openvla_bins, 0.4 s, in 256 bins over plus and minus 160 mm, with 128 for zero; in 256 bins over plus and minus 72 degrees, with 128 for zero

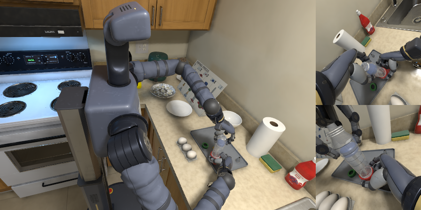R 319 283 928, -33 -6 94, 94 -15 32, 31, tips 17 15 124, 15 77 125, 6 45 63, -10 43 56, -22 42 51. L 327 184 860, -8 79 60, -99 -12 2, 38, tips 16 -19 124, 23 -72 125, 6 -71 125, -10 -43 55, -22 -42 51. Base. Camera 1719, 9 -79 -61

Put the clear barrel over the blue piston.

128 128 128 128 128 128 41 128 128 128 128 128 128 128 128 128 128 128 128 128 128 128 128 128 128 125 149 144 61 128 128 128 128 128 128 128 128 128 128 128 128 128 128 128 128 128 128
